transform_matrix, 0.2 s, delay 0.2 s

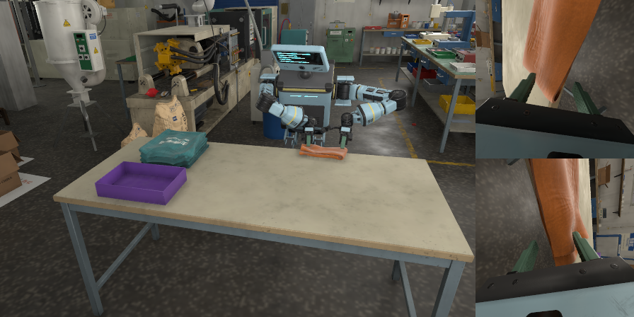R 511 67 -4, 90 7 -43, 43 -1 90, 67. L 522 252 8, 81 -9 -58, -58 0 -81, 71. Base. Camera 2332 165 788, -87 -25 -43, -26 96 -3
right matrix: -0.057 0.427 0.903 0.511 0.998 -0.005 0.065 0.067 0.033 0.904 -0.426 -0.004; gripper: 0.067
left matrix: -0.069 -0.581 0.811 0.522 -0.996 0.000 -0.086 0.252 0.050 -0.814 -0.579 0.008; gripper: 0.071
base: 0.000 0.000 0.000

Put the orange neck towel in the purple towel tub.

right matrix: -0.058 0.374 0.926 0.516 0.998 -0.002 0.063 0.067 0.026 0.928 -0.373 -0.004; gripper: 0.050
left matrix: -0.070 -0.572 0.818 0.529 -0.997 0.002 -0.083 0.252 0.046 -0.821 -0.570 0.010; gripper: 0.061
